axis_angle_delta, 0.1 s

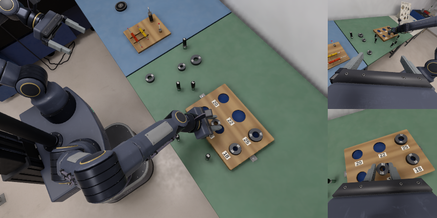R 590 -343 75, 68 -19 -70, -27 -96 -1, 37. L 307 153 311, 53 -69 -49, -70 -68 22, 110. Base. Camera 364 -525 925, 10 38 -92, 83 -53 -13

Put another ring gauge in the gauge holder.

right position: 0.6 -1.6 -1.4; rotation: 0.07 0.86 -0.51 1.6; gripper: 0.0
left position: 0.0 0.0 0.0
base: 0.0 0.0 0.0
